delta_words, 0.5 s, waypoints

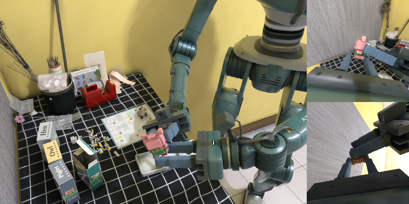R 10 422 385, -27 -44 -85, 89 -45 -5, 39. L 21 442 358, -97 21 13, 19 28 94, 38. Camera 665, 0 64 77, 100 0 0

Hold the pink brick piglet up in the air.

R right 0 close 10 L right 0 close 38
